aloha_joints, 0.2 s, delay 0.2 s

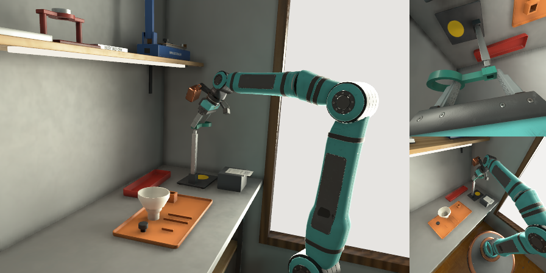R joints 2 -10 101 15 60 -30, 663 24 285, 49 21 -85, -39 92 0, 80. Camera -387 993 503, 71 -68 -19, -69 -72 4
[0.038, -0.177, 1.768, 0.262, 1.047, -0.518, 0.73]

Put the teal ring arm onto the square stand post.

[0.033, -0.179, 1.790, 0.256, 1.025, -0.515, 0.64]
